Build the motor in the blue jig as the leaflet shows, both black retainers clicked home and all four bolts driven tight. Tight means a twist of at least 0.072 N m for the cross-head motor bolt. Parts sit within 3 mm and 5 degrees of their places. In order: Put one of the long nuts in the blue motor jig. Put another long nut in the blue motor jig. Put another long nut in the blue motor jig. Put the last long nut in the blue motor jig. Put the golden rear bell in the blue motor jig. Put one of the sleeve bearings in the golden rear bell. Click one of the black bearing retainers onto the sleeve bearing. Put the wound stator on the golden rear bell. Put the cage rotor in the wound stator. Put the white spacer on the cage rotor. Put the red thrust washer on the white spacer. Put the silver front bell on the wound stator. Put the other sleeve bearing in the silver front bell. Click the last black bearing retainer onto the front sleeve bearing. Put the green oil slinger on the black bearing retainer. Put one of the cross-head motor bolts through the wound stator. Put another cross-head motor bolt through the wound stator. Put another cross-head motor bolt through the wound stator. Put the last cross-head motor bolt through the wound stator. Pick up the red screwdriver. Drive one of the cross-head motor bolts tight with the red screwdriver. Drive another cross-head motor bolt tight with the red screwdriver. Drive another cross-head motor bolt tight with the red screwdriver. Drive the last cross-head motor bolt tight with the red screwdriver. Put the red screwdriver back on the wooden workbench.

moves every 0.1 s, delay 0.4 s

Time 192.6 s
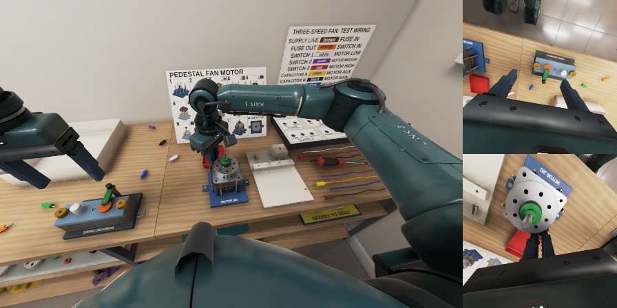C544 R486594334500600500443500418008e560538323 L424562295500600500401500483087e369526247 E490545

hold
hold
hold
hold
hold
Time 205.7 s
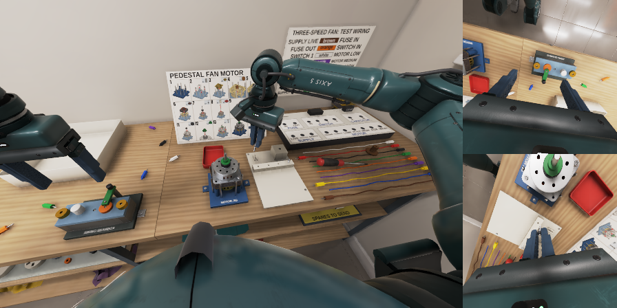C544 R514579340500600500418500557008e585531317 L424563295500600500401500483087e369527247 E490545

R498512500e500501500
R500505500e500499500
hold
hold
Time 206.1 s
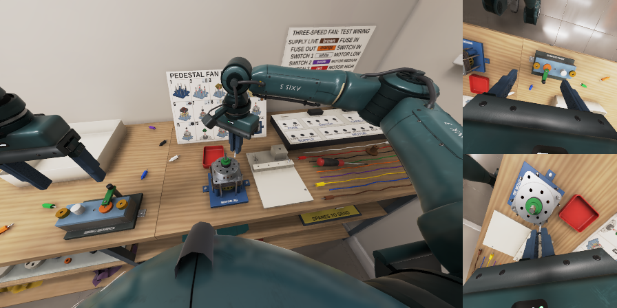C544 R503585338500600500418500557008e576534320 L424563295500600500401500483087e369527247 E490545

hold
hold
R500501500
R501503500
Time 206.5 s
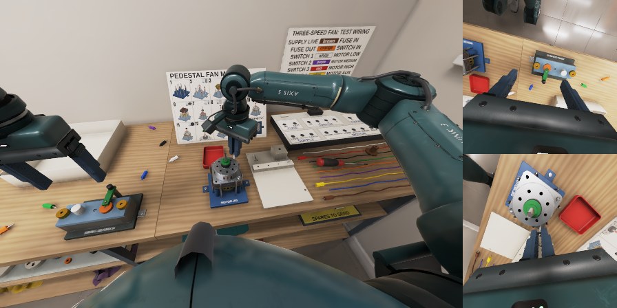C544 R503587338500600500418500557008e576534320 L424563295500600500401500483087e369527247 E490545

R501505501
R501505501
R500504500
R500504500
R500505500
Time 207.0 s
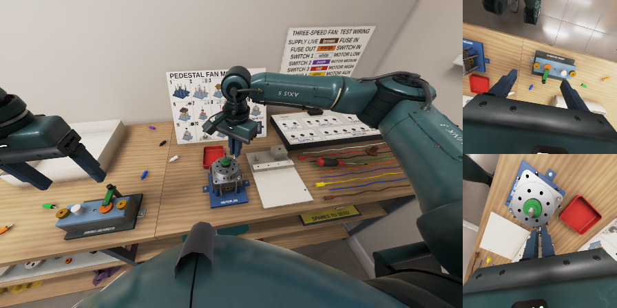C544 R504588338500600500418500557008e577534320 L424563295500600500401500483087e369527247 E490545

R500506500
R500506500
R500506500
R500506500
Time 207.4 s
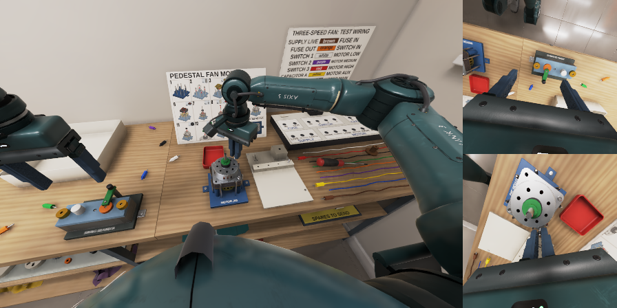C544 R504590338500600500418500557008e577535320 L424563295500600500401500483087e369527247 E490545

R500505500
R500505500
R500506500
R500505500
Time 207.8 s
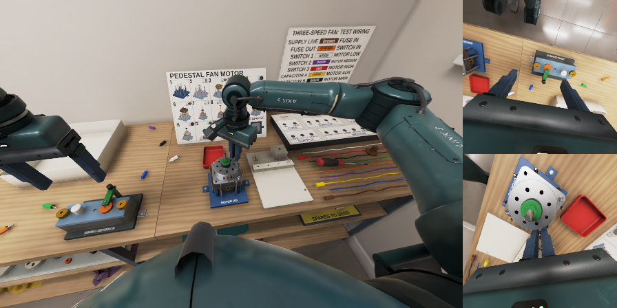C544 R504593338500600500418500557008e577537320 L424563295500600500401500483087e369527247 E490545

hold
hold
hold
R500500500500500500507
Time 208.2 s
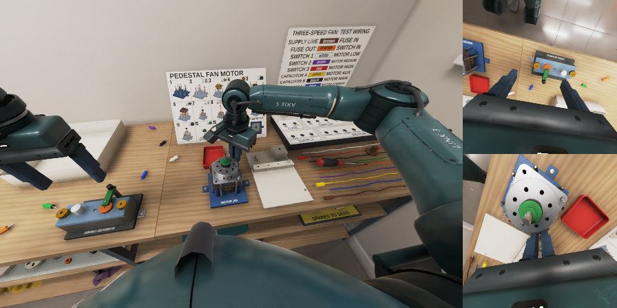C544 R504595338500600500418500557008e577538320 L424563295500600500401500483087e369527247 E490545

hold
hold
hold
hold
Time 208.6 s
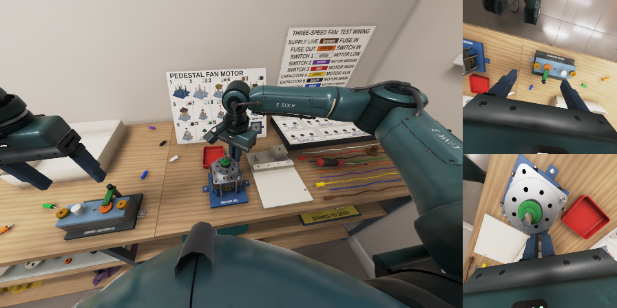C544 R504595338500600500418500557013e577538320 L424563295500600500401500483087e369527247 E490545

hold
R509488502
R519479504500500500506
R533486508
R545500511
R551508512
R552510512
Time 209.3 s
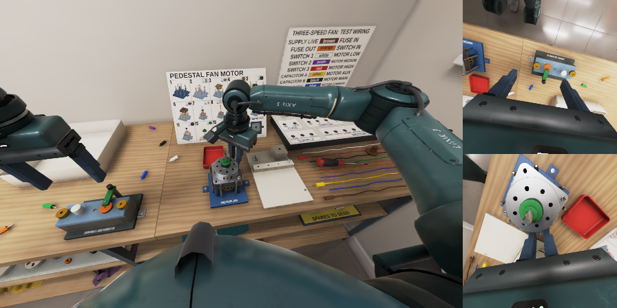C544 R506592338500600500418500557015e580536319 L424563295500600500401500483087e369527246 E490545

R551511512
R550511512
R550512512
R548515512e523502481
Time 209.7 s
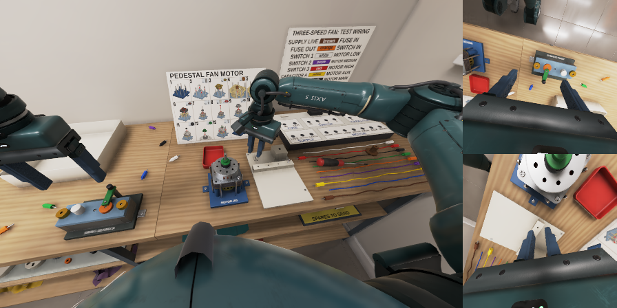C544 R525592343499600500418500557021e596537311 L424563295500600500401500483087e369527246 E490545

R535521509
R521524505
R510519503
R503511501
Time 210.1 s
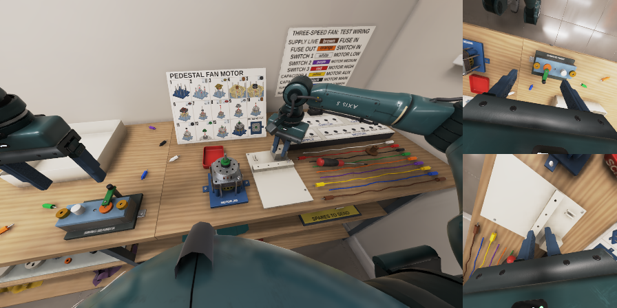C544 R547597348499600500418500557021e609539302 L424563295500600500401500483087e369527247 E490545

hold
R499501500
R499500500
hold
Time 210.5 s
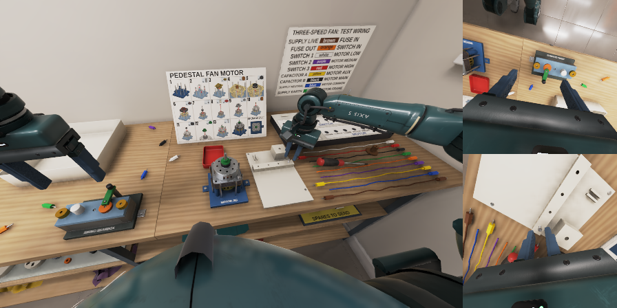C544 R556605350499600500418500557021e611541300 L424562295500600500401500483087e369527247 E490545

hold
R499505500
R499509500500500500492
R499507500
R500503500500500500493
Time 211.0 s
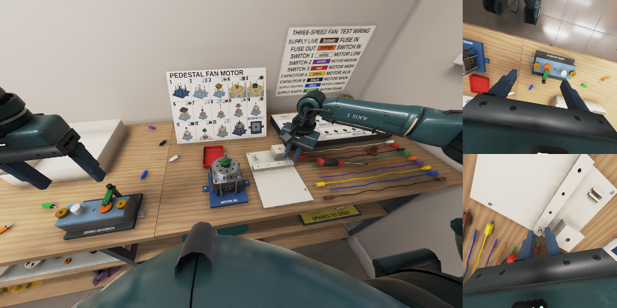C544 R556606350500600500418500557021e611541300 L424562295500600500401500483087e369527247 E490545

R500501500500500500495
R500500500500500500497
hold
R500500500500500500497
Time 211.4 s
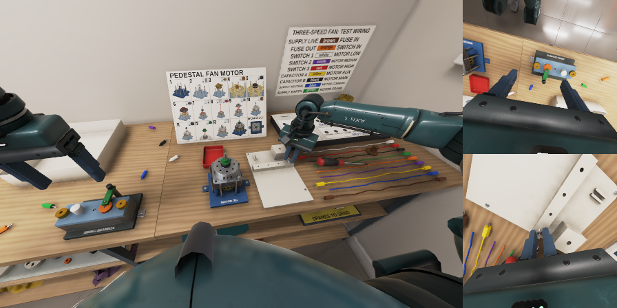C544 R555608350500600500418500557009e610542301 L424562295500600500401500483087e369527247 E490545

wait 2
R500483500
R499466499
R494455497
R488452494
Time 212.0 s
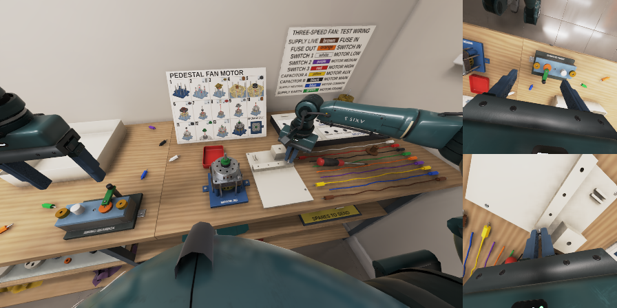C544 R555608350500600500418500557008e610542301 L424562295500600500401500483087e369527247 E490545

R480454490
R473460486e489481509
R466467483
R460473480
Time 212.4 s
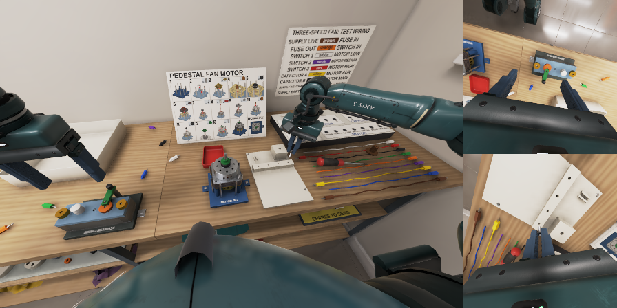C544 R553591349500600500418500557008e610537301 L424562295500600500401500483087e369527247 E490545

R457479479
R456484478
R455488477
R454491477
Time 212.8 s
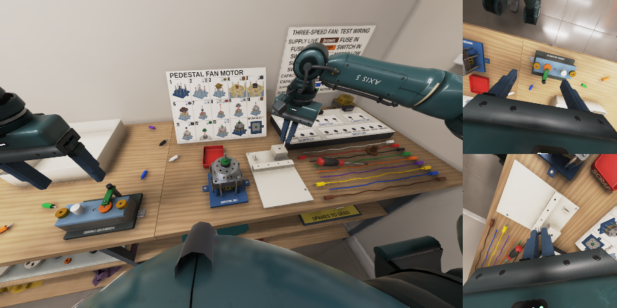C544 R538575342500600500418500557008e604530306 L424562295500600500401500483087e369527247 E490545

R453494477
R453497477e462489514
R453501477e461490512
R455506477e459497511
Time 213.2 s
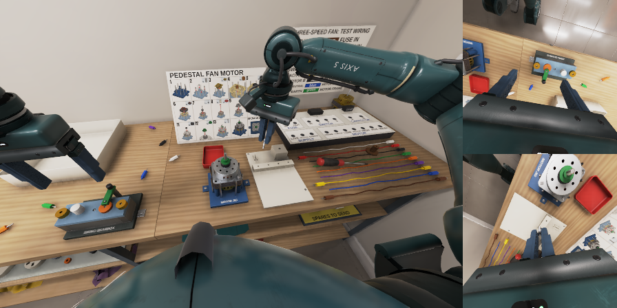C544 R519570332500600500418500557008e591526314 L424562295500600500401500483087e369527247 E490545

R460518480
R467529484
R481535491
R494533497
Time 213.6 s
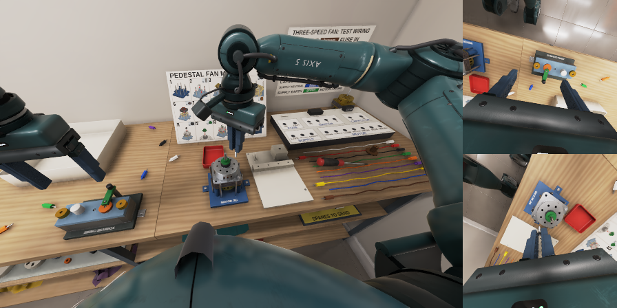C544 R499570322501600500418501557008e573522319 L424562295500600500401500483087e369527247 E490545

R500523500
R500512500
R500504500
hold
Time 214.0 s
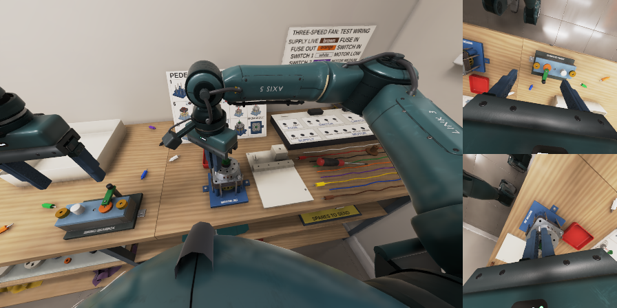C544 R490584317500600500418501557008e565529322 L424562295500600500401500483087e369527247 E490545

hold
hold
hold
R500501501
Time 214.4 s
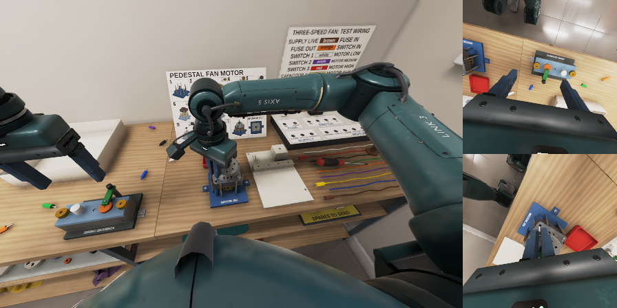C544 R490587317500600500418500557008e565530322 L424562295500600500401500483087e369527247 E490545

R499503501
R499505500
R500505500
R500504500
R500504500
R500505500
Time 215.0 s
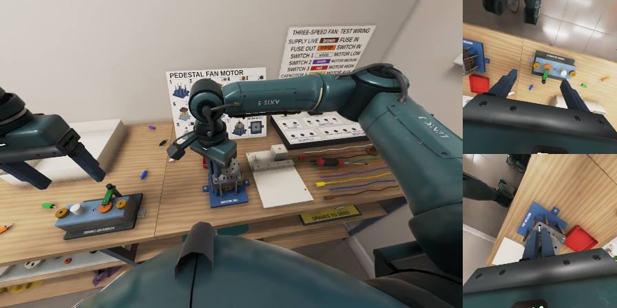C544 R489588317500600500418500557008e564531322 L424562295500600500401500483087e369527247 E490545

R500506500
R500505500
R500505500
R500506500
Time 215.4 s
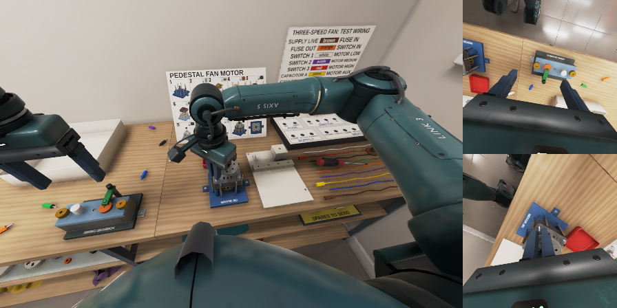C544 R489590317500600500418500557008e564532322 L424562295500600500401500483087e369527247 E490545

R500506500
R500506500
R500506500
R500504500
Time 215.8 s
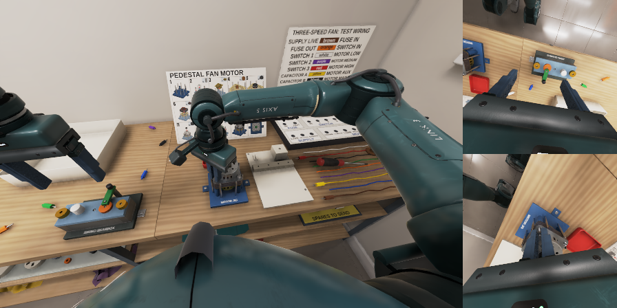C544 R489592317500600500418500557008e564533322 L424562295500600500401500483087e369527247 E490545

hold
hold
R501500500500500500507
hold
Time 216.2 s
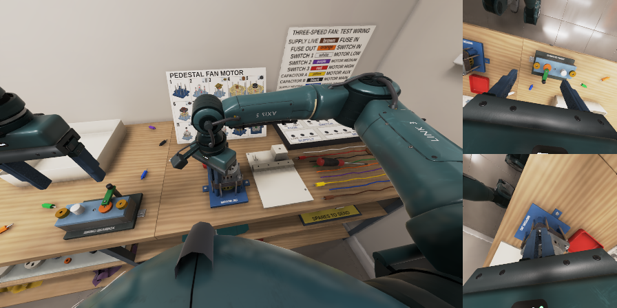C544 R489595317500600500418500557008e564535322 L424562295500600500401500483087e369527247 E490545

hold
R500501500
hold
hold
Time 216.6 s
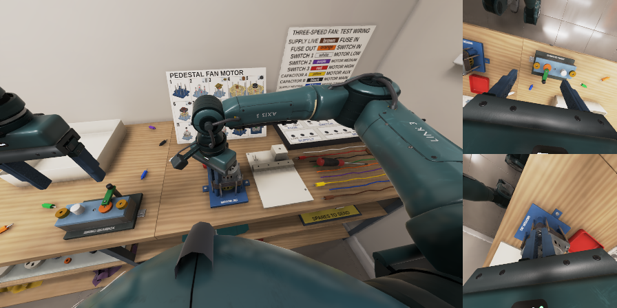C544 R490595317500600500418500557015e564535322 L424562295500600500401500483087e369527247 E490545

R500481500
R500461500500500500535
R501450501
R503449501500501500500
R506448501
R508448502500502500500e505471493
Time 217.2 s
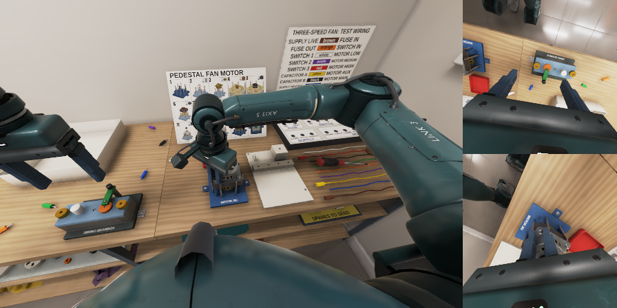C544 R489589317500600500418500557016e565531322 L424562295500600500401500483087e369527246 E490545

R511448503500503500500
R516450504500504500500e511470489
R523454507499505500500e518469486
R529459509499507500500e524470483
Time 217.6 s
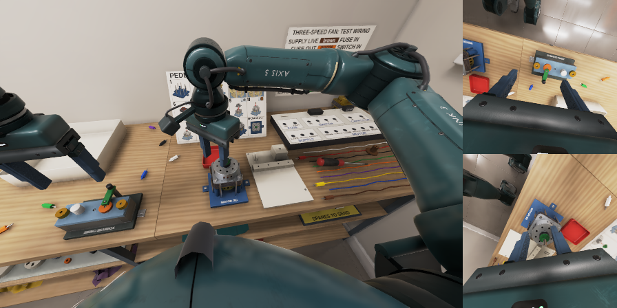C544 R491567318500600500418500558050e566519320 L424562295500600500401500483087e369527247 E490545

R537470511499509500500e531479482
R544481514500510500500e536490483
R549491516500512500500e540496481
R550497516500512500500e540500480
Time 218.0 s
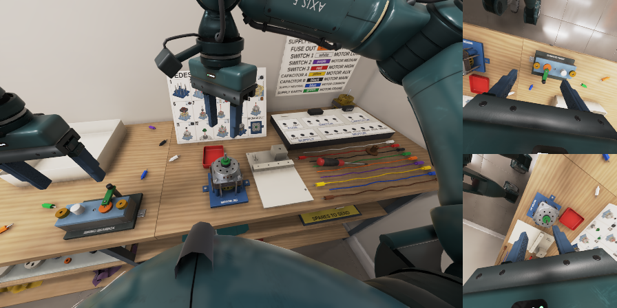C544 R500546321500600499423500563050e574506314 L424563295500600500401500483087e369527247 E490545

R550500516499512500500e537507482
R550500516499512500500e534511483
R551500516500512500500
R551500516500512500500
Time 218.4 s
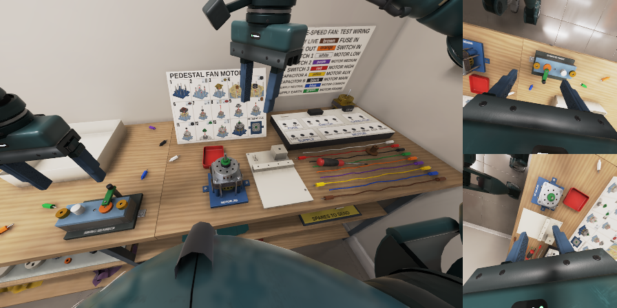C544 R519538327499600499434500575050e591504305 L424563295500600500401500483087e369527246 E490545

R550500516500513501500e525505480
R550500516500513501500e522502479
R550499516500512500500
R550501516500512500500
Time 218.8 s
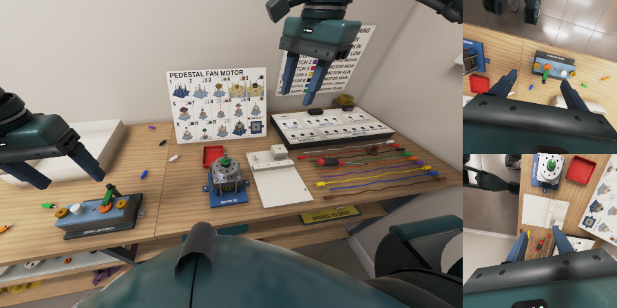C544 R541538334498600499449500586050e605509298 L424562295500600500401500483087e369527247 E490545

R550501516500512500500
R550501516500512500500
R549506516500512500500
R546515515500511500500
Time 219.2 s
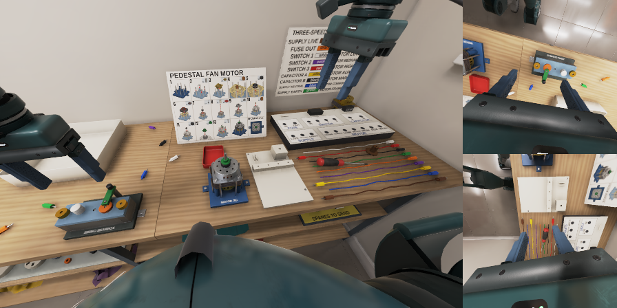C544 R563538341496600499466500594050e614512290 L424562295500600500401500483087e369527247 E490545

R539528513500509500500e510512491
R532538510500508500500e510513491
R524545508500506500500
R518549506500504500500
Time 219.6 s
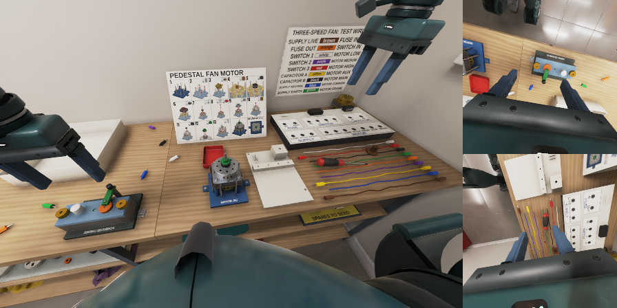C544 R585540348495600499484500599050e619517287 L424562295500600500401500483087e369527247 E490545

R513550505500503500500
R510551504501503500500
R507552503
R506552502500501500500
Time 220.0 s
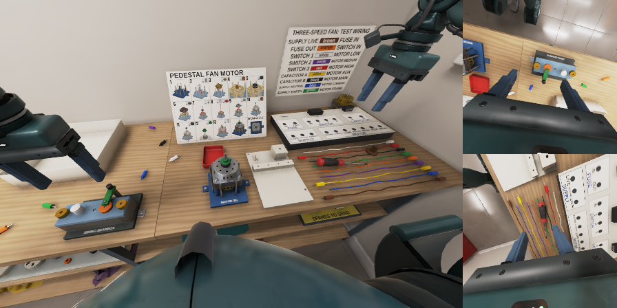C544 R597557352494600499494500600050e623524283 L424562295500600500401500483087e369527247 E490545

R504552502500501500500
R503552501
R502550500
R501545501
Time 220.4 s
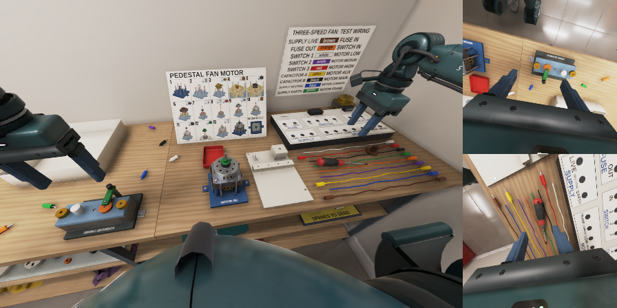C544 R602580353494600500498500600050e625531281 L424562295500600500401500483087e369527247 E490545

R500529501
R500513500
R499504500
hold
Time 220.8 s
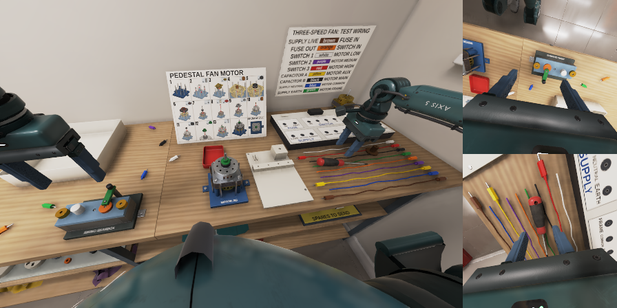C544 R603602354494600500498500600050e624535282 L424562295500600500401500483087e369527247 E490545

hold
R500499500
hold
hold
